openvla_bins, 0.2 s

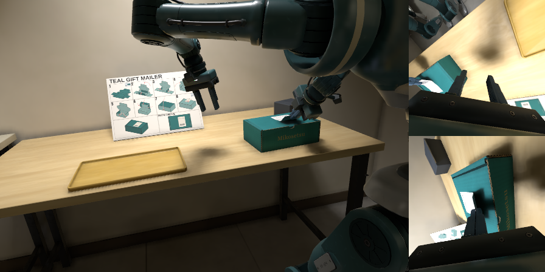R 325 -75 946, -15 38 91, 21 91 -35, 0. L 18 -102 909, 32 87 37, -83 7 56, 45. Base. Camera 380, -8 -94 -33

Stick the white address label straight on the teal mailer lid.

128 129 130 128 128 128 33 128 128 128 128 128 128 105 128 128 128
